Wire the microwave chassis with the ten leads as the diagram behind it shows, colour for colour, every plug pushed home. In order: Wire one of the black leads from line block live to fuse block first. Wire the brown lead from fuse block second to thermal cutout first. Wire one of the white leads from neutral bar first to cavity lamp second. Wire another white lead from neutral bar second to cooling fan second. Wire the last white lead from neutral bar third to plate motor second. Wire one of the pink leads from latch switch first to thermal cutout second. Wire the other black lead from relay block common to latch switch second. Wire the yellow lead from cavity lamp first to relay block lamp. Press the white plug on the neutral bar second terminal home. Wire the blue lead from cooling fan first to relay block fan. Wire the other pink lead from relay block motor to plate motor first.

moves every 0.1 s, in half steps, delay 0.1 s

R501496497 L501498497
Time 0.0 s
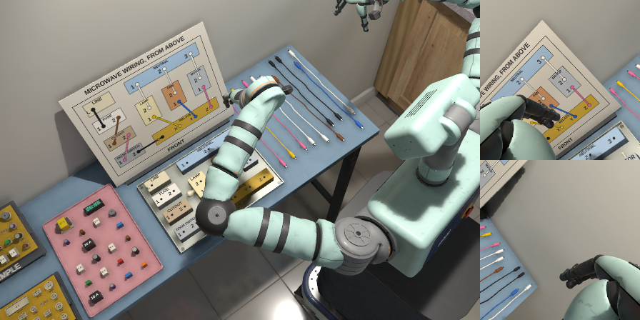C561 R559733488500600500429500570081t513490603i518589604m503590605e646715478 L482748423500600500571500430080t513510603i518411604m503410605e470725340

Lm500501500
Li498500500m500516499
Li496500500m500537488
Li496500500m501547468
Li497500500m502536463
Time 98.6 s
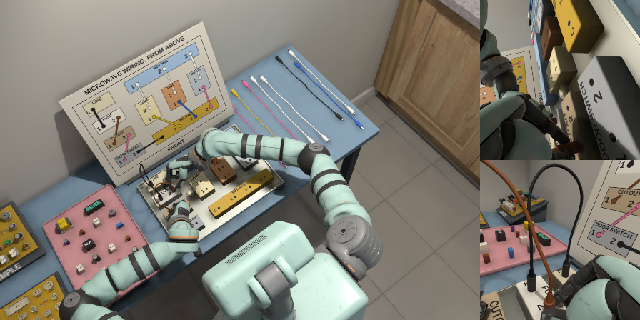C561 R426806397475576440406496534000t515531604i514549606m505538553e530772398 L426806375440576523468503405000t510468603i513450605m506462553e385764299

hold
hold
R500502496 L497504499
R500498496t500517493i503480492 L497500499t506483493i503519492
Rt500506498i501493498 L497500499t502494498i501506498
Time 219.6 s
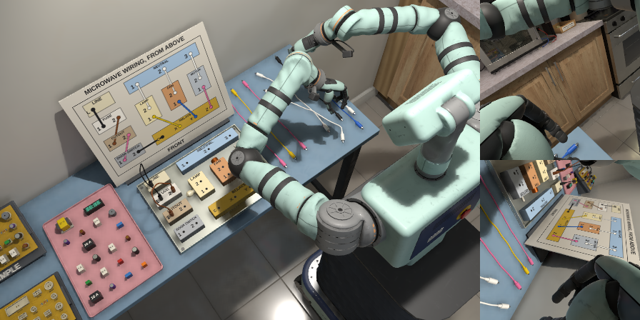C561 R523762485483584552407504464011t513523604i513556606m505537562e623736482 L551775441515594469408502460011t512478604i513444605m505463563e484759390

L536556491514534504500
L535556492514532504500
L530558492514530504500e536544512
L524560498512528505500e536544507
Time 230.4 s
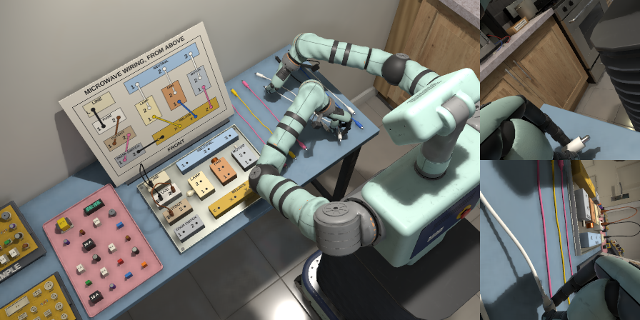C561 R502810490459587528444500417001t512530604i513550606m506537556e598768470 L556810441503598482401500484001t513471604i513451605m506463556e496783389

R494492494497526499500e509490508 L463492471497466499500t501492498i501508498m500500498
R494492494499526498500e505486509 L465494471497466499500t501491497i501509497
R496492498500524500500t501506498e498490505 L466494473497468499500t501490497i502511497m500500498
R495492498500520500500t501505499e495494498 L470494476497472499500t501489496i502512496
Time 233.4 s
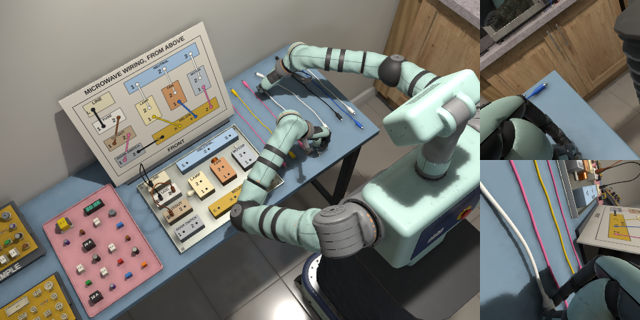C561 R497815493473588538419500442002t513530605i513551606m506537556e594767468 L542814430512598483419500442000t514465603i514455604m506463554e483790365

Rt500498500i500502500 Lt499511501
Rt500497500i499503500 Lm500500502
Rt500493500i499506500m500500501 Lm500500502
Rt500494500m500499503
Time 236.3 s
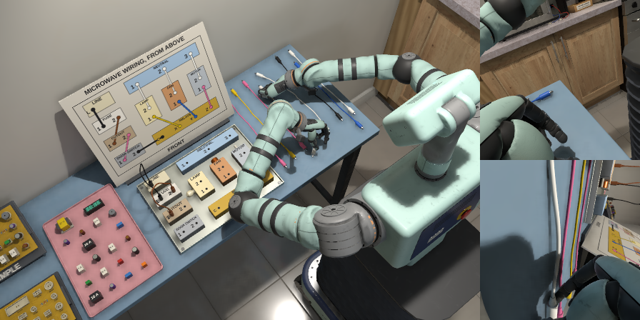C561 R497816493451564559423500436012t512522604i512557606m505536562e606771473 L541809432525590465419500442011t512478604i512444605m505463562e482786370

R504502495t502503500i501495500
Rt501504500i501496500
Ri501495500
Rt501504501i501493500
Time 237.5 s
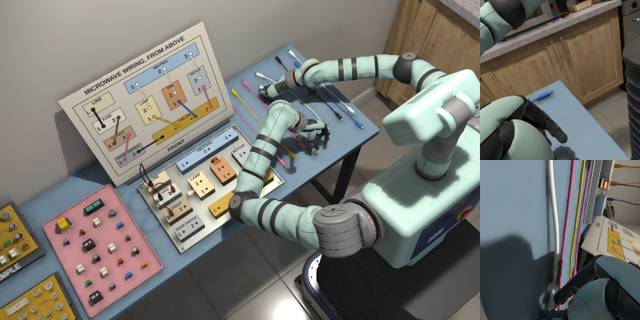C561 R497816493451564559423499436001t512529605i513549607m505536562e606771473 L541809432525590465419500442011t512478604i512444605m505463562e482786370

Rt503519493
Rm500500497
Rt502517494m500500497
Rt502516494i503481492
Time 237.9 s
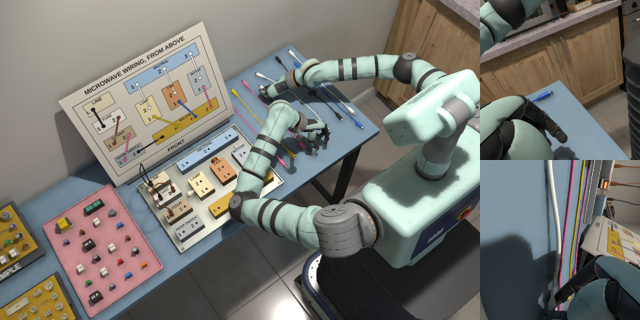C561 R497816493451564559423499436000t512531604i513549606m505537559e606771473 L541809432525590465419500442011t513478604i512444605m505463562e482786370

hold
Rm500500497
hold
Rt507514495i494490495
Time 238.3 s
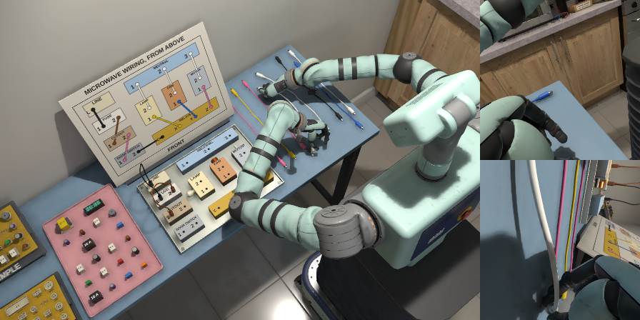C561 R497815492451564559423499436000t509537602i519535601m505537556e606770473 L541809431525590466419500442011t513478604i512444605m505463562e482786370

Rt504506498i498501501m500501498
Ri499500501
Ri500499500
Ri500498499
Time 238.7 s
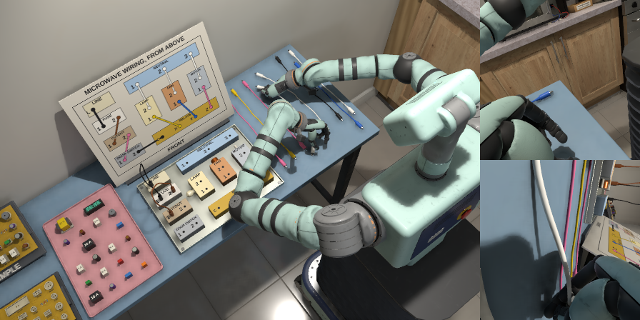C561 R498816493451565559423500436000t507541600i516533600m505537553e606771473 L541809432525590465419500442011t513478604i512444605m505463562e482786370

hold
hold
Rt507503499i500499500
Rt506496502i499508503m500499503
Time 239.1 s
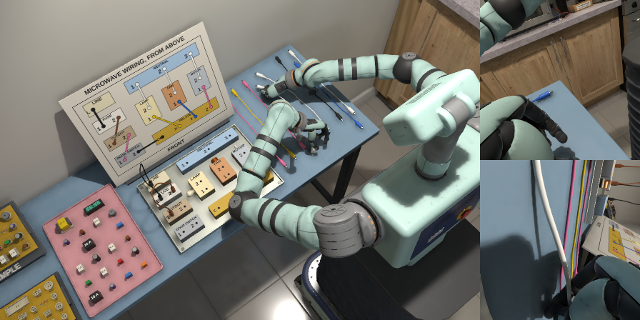C561 R498816493451565559423500436000t507541600i516533600m505538553e606771473 L541809432525590465419500442011t512478604i512444605m505463562e482786370

Rt505486504i497519505m500498506
Rt506482504i497523505m500500506
Rt506484503i497525505m500500505
Ri497524504m500500502
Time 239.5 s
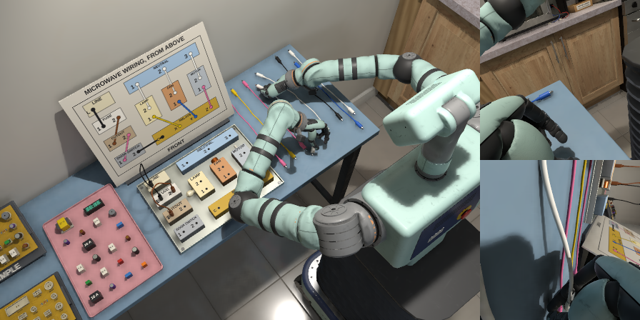C561 R498816493451564559423500436000t510529604i514545603m505536559e606771473 L541809432525590465419500442011t513478604i512444605m505463562e482786370

Ri498518502m500500502
Rm500500502
hold
Rt501503500i501497500
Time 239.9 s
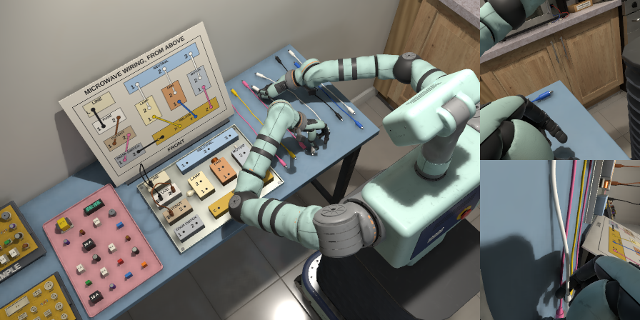C561 R498816493451564559423500436015t511523604i512564605m505536562e606771473 L541809432525590465419500442011t513478604i512444605m505463562e482786370

Rt502510498i502487498m500500498
Rt503515496i503481496m500500497
Rt503513496
Ri502489497m500500497
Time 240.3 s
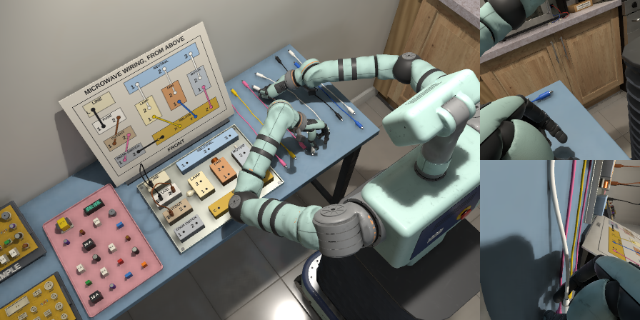C561 R497816493451564559423500436000t513533602i513553604m505536560e606771473 L541809432525590465419500442011t512478604i512444605m505463562e482786370

R503498498t500501500i501495499
R503496498t500495502i500500501m500500497
Rt500493503i500503502
R502496496t499487503i499509503m500500505
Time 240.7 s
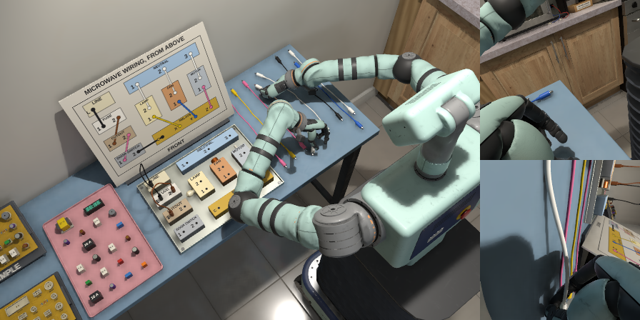C561 R497816493451565559423500436000t514535602i514548603m505536557e606771473 L541809432525590465419500442011t513478604i512444605m505463562e482786370

Rt499487503i498511503
Rt499491502i498510502
Rt500496501i499507501
hold
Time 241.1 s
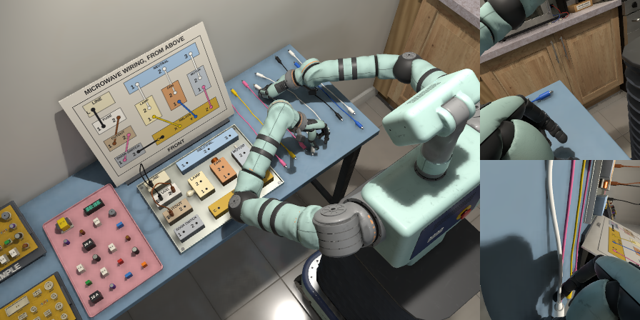C561 R498816493451565559423500436012t512522605i512559606m506536562e607770473 L541809432525590465419500442011t512478604i512444605m505463562e482786370

R502496496t501500500i500501500
R504496495i500499500
R504496495i500496500
hold
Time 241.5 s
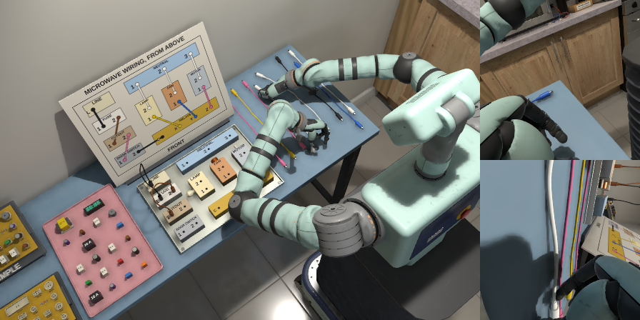C561 R498816493451565559423500436014t512522605i512560606m506536562e607771473 L541809432525590465419500442011t513478604i512444605m505463562e482786370

Ri501497499
hold
hold
hold
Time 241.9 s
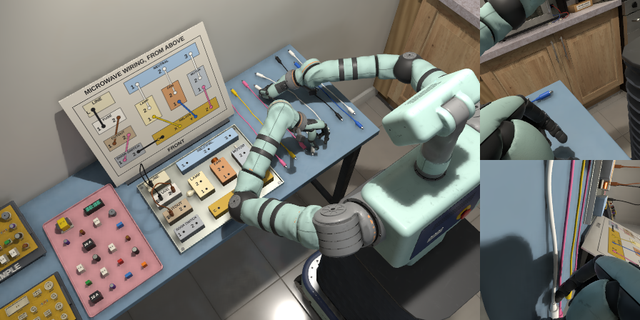C561 R498816493451565559423500436012t513522605i513556605m506536562e607771473 L541809432525590465419500442011t513478604i512444605m505463562e482786370

hold
R502498496
hold
hold
R499498498500490500500
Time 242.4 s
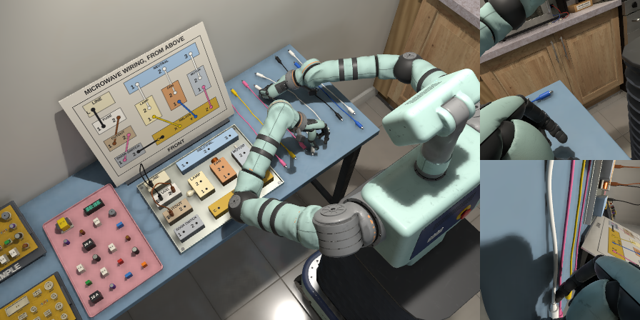C561 R498816493451565559423500436012t512522605i513556605m506536562e607771473 L541809432525590465419500442011t513478604i512444605m505463562e482786370

R495498503500482500500i499499501
R492496507502480499500
R491496505500480500500
R496496500499486503500
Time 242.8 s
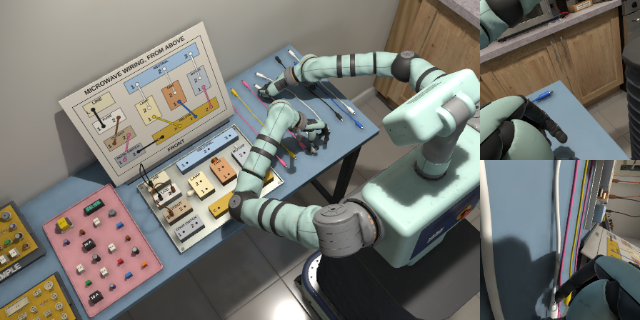C561 R496816494445565552432501427011t513522605i512556606m506536562e605769473 L541809432525590465419500442011t513478604i512444605m505463562e482786370

R501496497501494502500i500500499
hold
hold
Rt500504500i500496500
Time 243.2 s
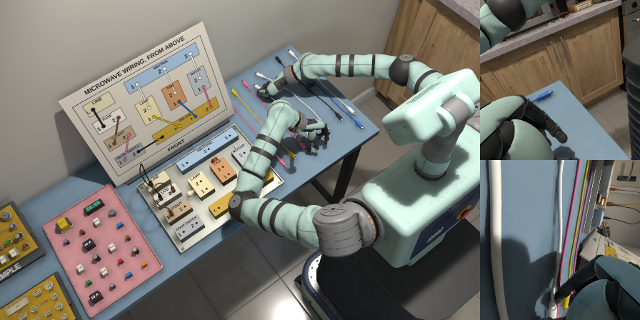C561 R495816494442564550435500424011t513522605i512555605m506536562e604771472 L541809432525590465419500442011t513478604i512444605m505463562e482786370

Rt500506500
Rt500506500i501495500
Rt500506500i501495500
Rt500506500i501495500
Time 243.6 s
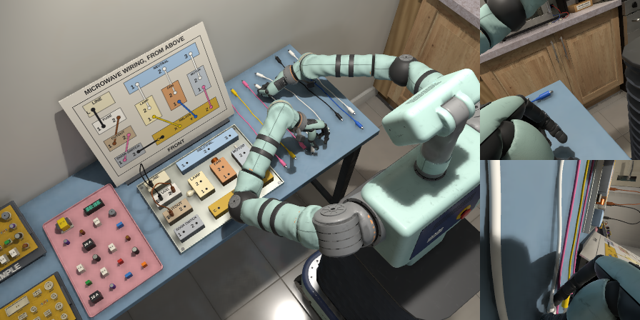C561 R495816494442564550435500424004t513527605i513551605m506536562e604771472 L541809432525590465419500442011t512478604i512444605m505463562e482786370

Rt500504500i500498500
Rt501505498i501494498
Rt501510496i501489496m500500498
Rm500500497
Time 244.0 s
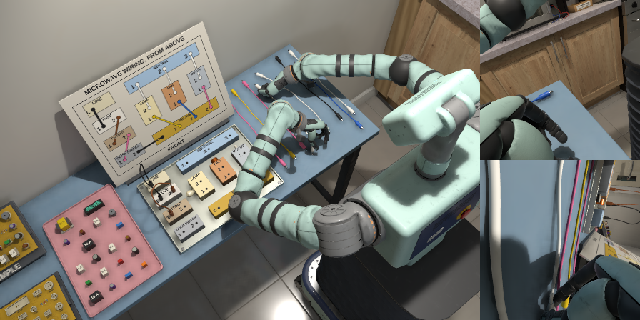C561 R495816494442564550435500424001t513529605i513550606m506536562e604771472 L541809432525590465419500442011t512478604i512444605m505463562e482786370

Rt501505498i501495498
Rm500500497
hold
Rm500500497
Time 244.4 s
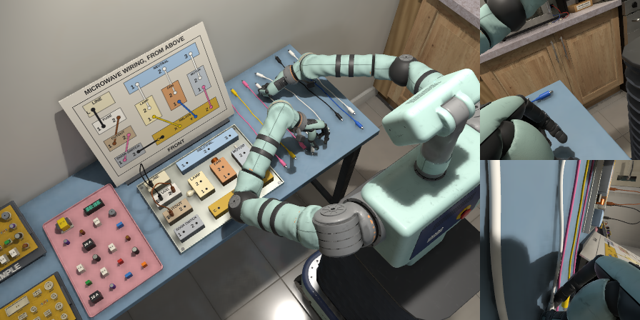C561 R495816494442564550435500424000t513530604i514548605m506537559e604771472 L541809432525590465419500442011t513478604i512444605m505463562e482786370

hold
Rt500503499i500498499m500500499
Rt500500501i500499500m500500501
Rt500499500i500501500
Rt500498500i500502500
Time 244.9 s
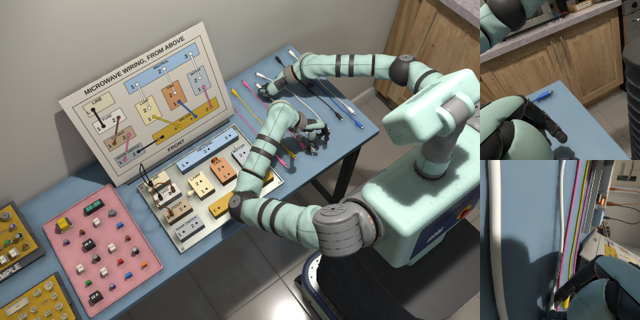C561 R495816494442564550435500424001t513529604i513549605m506537557e604771472 L541809432525590465419500442011t513478604i512444605m505463562e482786370

Rt500498500i500502500m500500501
Rt500497500i500503500
Rt500495500i499505500m500500502
hold
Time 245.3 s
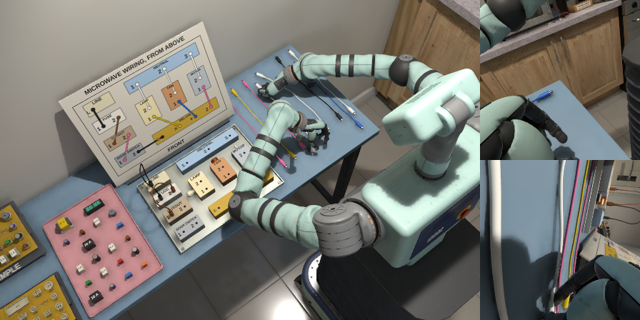C561 R495816494442564550435500424004t513527605i514551605m506537558e604771472 L541809432525590465419500442011t513478604i512444605m505463562e482786370

Rm500500503
hold
Ri500501500
Rm500500501
